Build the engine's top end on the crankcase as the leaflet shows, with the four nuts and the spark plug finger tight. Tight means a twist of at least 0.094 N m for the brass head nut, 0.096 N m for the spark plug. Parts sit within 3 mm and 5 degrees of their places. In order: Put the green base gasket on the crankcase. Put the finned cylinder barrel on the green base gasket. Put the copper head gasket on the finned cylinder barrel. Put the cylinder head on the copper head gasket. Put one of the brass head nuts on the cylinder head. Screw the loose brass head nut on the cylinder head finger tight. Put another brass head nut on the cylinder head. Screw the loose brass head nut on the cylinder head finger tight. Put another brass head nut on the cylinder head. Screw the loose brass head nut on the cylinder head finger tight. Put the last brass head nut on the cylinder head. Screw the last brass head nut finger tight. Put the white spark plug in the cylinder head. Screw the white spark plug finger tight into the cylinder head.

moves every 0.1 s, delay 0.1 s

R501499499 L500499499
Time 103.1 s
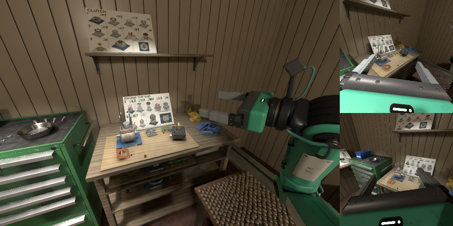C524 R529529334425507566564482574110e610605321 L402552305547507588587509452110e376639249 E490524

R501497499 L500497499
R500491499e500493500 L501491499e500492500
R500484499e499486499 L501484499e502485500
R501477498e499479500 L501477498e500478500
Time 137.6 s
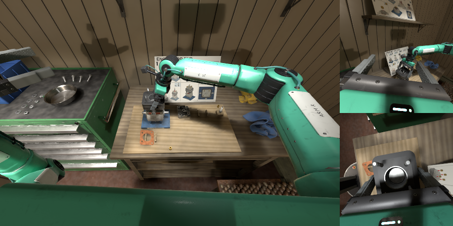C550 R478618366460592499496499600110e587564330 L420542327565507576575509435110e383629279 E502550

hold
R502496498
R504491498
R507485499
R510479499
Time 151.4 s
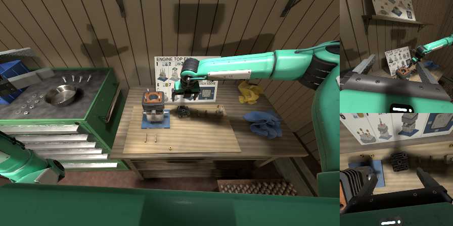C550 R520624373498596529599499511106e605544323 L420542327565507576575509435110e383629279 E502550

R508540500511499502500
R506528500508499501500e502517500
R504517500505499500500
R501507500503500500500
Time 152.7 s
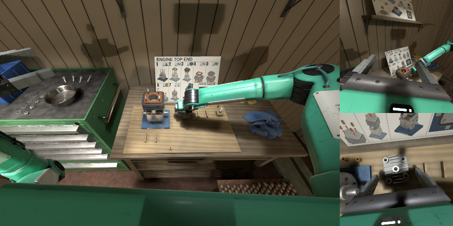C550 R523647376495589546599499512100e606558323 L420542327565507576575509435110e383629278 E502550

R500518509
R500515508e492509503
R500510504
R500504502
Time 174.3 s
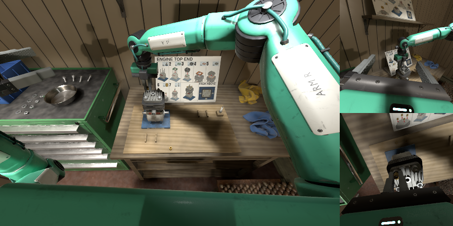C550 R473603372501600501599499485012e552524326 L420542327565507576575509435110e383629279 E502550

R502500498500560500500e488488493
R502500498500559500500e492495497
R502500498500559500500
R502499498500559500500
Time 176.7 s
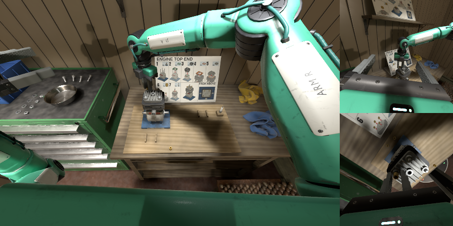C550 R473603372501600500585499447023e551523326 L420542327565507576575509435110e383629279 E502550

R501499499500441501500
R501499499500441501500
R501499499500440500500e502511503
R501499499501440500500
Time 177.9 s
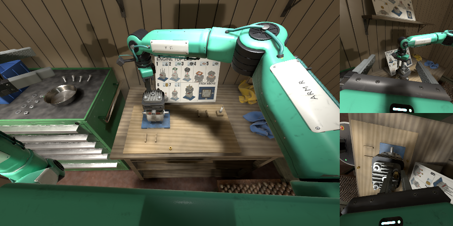C550 R473602372501600501452500588023e557536330 L420542327565507576575509435110e383629279 E502550

R501499499500440500500
R501499499500440500500
R501499498500444500500e498505501
R501499499500465500500
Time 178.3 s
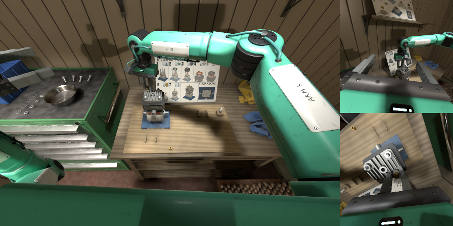C550 R473603372501600501402501520023e557540331 L420542327565507576575509435110e383629279 E502550

R501499499500487500500
hold
hold
R501499499500500500477
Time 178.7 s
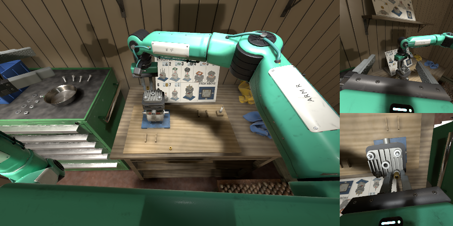C550 R473603372501600500401501489023e557540331 L420542327565507576575509435110e383629279 E502550

hold
hold
hold
R501498499500504500500
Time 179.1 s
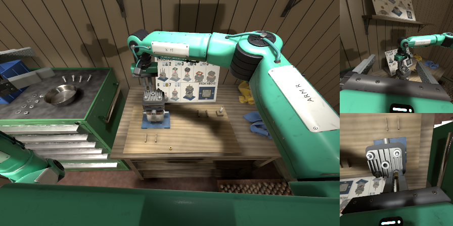C550 R473603372501600500401501489012e557540331 L420542327565507576575509435110e383629279 E502550

R501498499500524500500
R501498499500546500500
R501498499500557500500
R502498499500559500500
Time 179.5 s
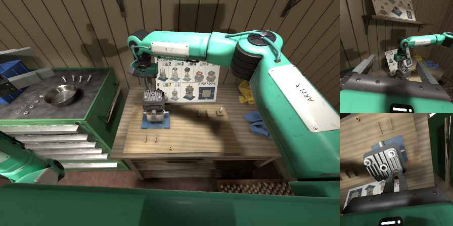C550 R473603372501600500403501522012e557540331 L420542327565507576575509435110e383629279 E502550

R502498499500559500500
R502498499500559500500e495490498
R501498499500559500500
R501498499500559500500
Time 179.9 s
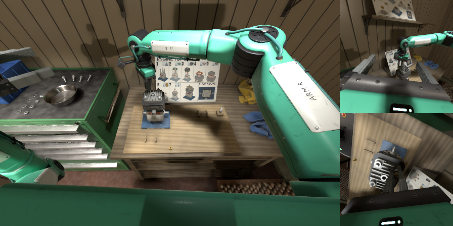C550 R473603372501600500454500589012e557537330 L420542327565507576575509435110e383629279 E502550

R501498499500559500500
R501498499500559500500
R501498499500559500500
R501498499500559500500
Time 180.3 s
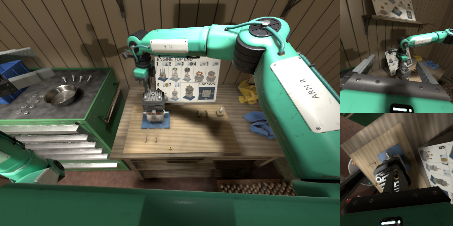C550 R473603372501600500537499593012e556533329 L420542327565507576575509435110e383629279 E502550

R501498499500559500500
R501498499500559500500e492489496
R501498499500559500500
R501498499500559500500
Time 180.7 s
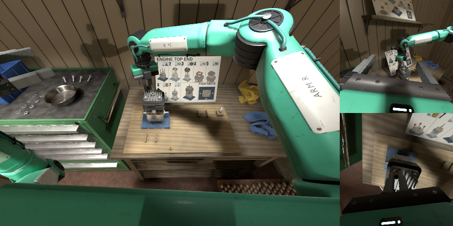C550 R473603372501600500595499532012e554529328 L420542327565507576575509435110e383629279 E502550

R501498499500559500500
R501498499500559500500
R501498499500559500500
R501498499500559500500
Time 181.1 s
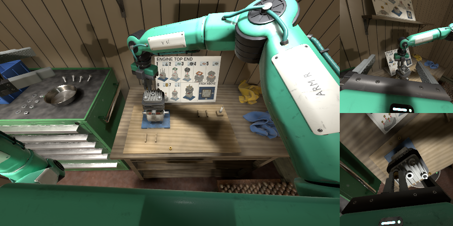C550 R473603372501600500586499449012e552524326 L420542327565507576575509435110e383629279 E502550

R501498499500559500500e489488493
R501498499500559500500
R501498498500559500500
R501498498500555500500
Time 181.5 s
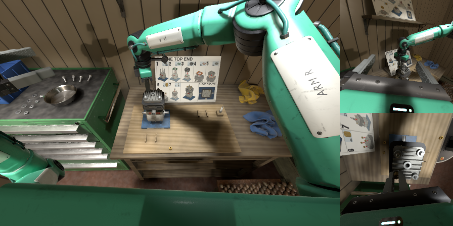C550 R473603372501600500517500401012e548519323 L420542327565507576575509435110e383629279 E502550

R501498498500535500500
R501498498500513500500
hold
R501498498500500500500
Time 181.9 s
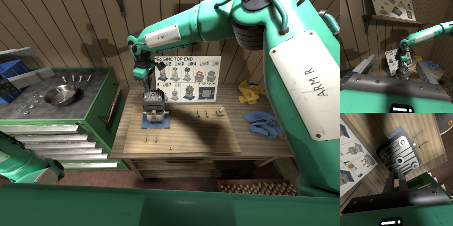C550 R473603372501600500465501406012e545515321 L420542327565507576575509435110e383629279 E502550

R501498498500500500511
hold
hold
hold
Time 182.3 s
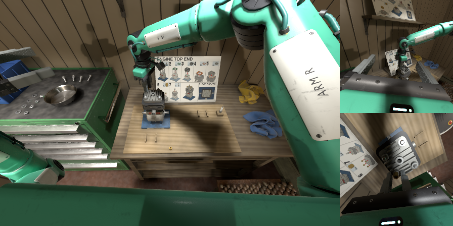C550 R473603372501600500465501406023e545515321 L420542327565507576575509435110e383629279 E502550

R502500499500496500500
R502499499500476500500
R501499499500454500500
R501499499500443500500
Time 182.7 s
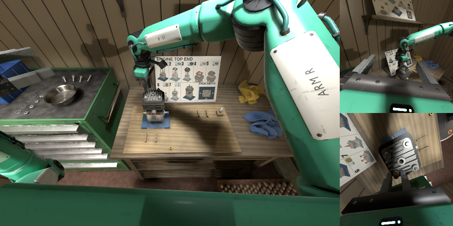C550 R473603372501600500488500401023e546516322 L420542327565507576575509435110e383629279 E502550

R502499499500441500500
R502499499500440500500
R501499499500440500500
R501499499501440500500e504512505
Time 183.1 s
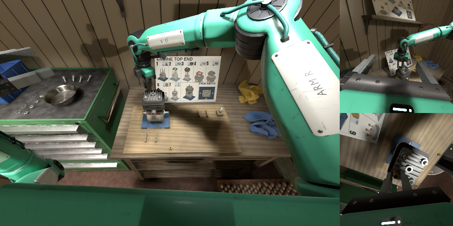C550 R473603372501600500568499427023e550522325 L420542327565507576575509435110e383629279 E502550

R501499499501440500500
R501498499500441500500
R501499499500441500500
R502499499500440500500
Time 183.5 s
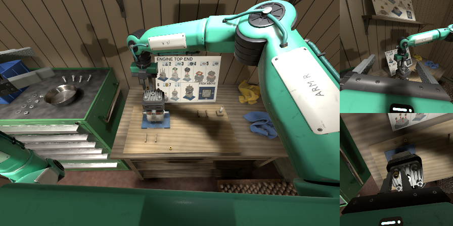C550 R473603372502600500600498504023e553527327 L420542327565507576575509435110e383629279 E502550

R502499499500440500500
R501499499500441500500e501510503
R500500498500441500500
R501499498500440500500
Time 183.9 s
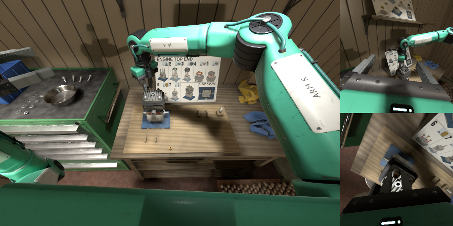C550 R473603372502600501561499579023e555531328 L420542327565507576575509435110e383629279 E502550

R501499499500440501500
R501499499500440500500
R501499499500440500500
R501499499500441500500e498508502
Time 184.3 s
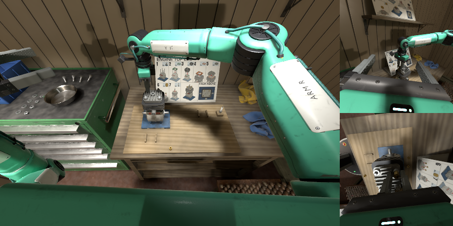C550 R473603372501600501478500597023e556536330 L420542327565507576575509435110e383629278 E502550

R502500499500441500500
R501499498500440500500
R501499498500440500500
R501499499500441500500
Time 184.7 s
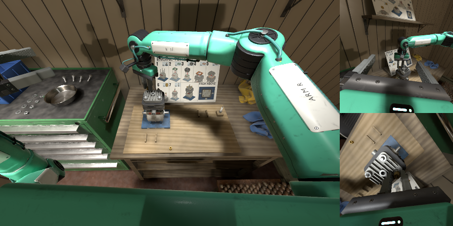C550 R473603372501600501411500546023e557539330 L420542327565507576575509435110e383629279 E502550

R501499499500445500500
R501499499500464500500
hold
hold
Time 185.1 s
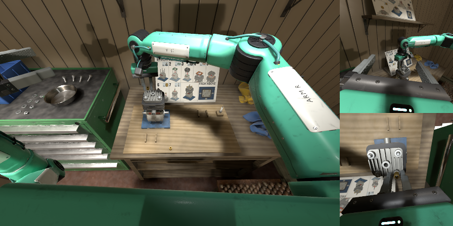C550 R473603372501600500401501483023e558542331 L420542327565507576575509435110e383629278 E502550

hold
R501499499500500500477
hold
hold
R501499498
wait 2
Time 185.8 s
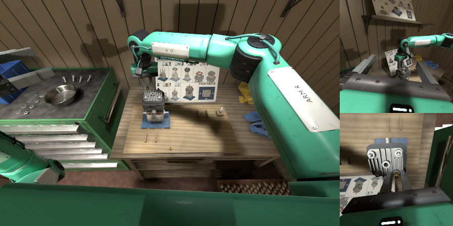C550 R473603372501600500401501483013e558542331 L420542327565507576575509435110e383629279 E502550

hold
hold
R501499499500513500500
R501499499500536500500e495494499
R501499499500553500500
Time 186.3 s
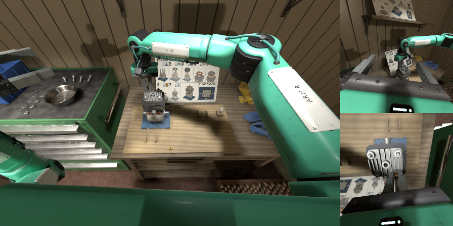C550 R473603372501600500401501490012e558542331 L420542327565507576575509435110e383629279 E502550

R502499499500559500500
R502499499500559500500
R502499499500559500500
R502499499500559500500
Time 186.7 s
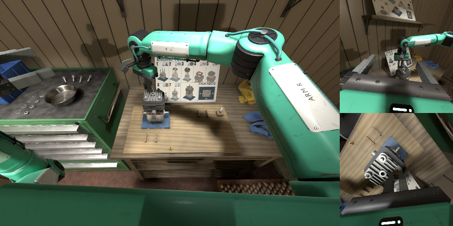C550 R473603372501600500424500565012e557538330 L420542327565507576575509435110e383629279 E502550

R502499499500559500500
R502499499500560499500e494491497
R502499499500560499500
R502499499500559500500
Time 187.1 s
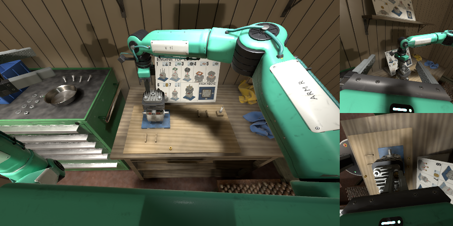C550 R473603372501600500501500600012e556535330 L420542327565507576575509435110e383629279 E502550

R502499498500559500500
R502499498500559500500
R502499498500560500500
R502499498500560500500e492488496
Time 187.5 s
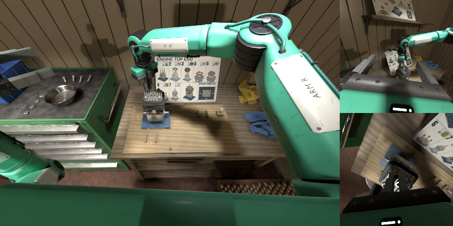C550 R473603372501600500577499564012e555531328 L420542327565507576575509435110e383629279 E502550

R502499498500559500500
R501499498500559500500
R501499498500559500500
R501499498499559500500
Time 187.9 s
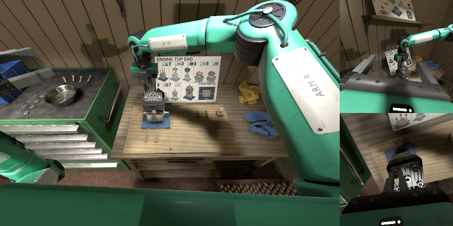C550 R473603372501600501599499483012e553526327 L420542327565507576575509435110e383629279 E502550

R501499498499559500500
R501499498500559500500
R501499498500559500500
R501499498500560500500
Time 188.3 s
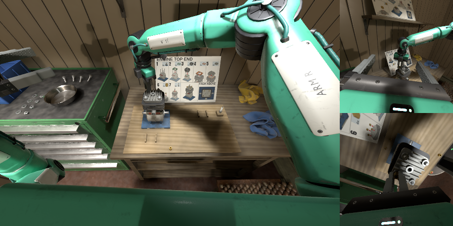C550 R473603372501600500551500414012e550522325 L420542327565507576575509435110e383629279 E502550

R501499498500560500500e486488492
R501499498500546500500
R501498499500523500500
hold
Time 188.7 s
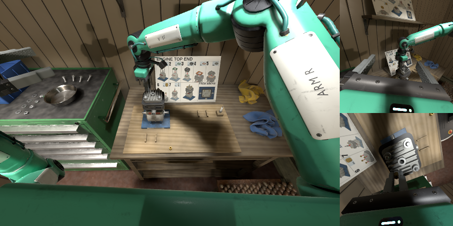C550 R473603372501600501473501404012e546516322 L420542327565507576575509435110e383629279 E502550

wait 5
R501497499
hold
hold
R501497499500500500511
hold
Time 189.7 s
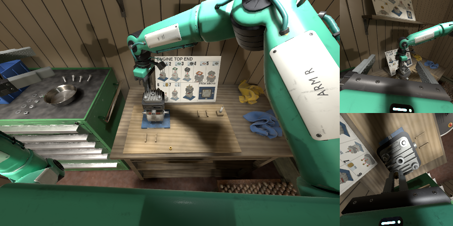C550 R473603372501600500468501405012e546516321 L420542327565507576575509435110e383629279 E502550

hold
hold
R501500499500488500500
R501500499500465500500
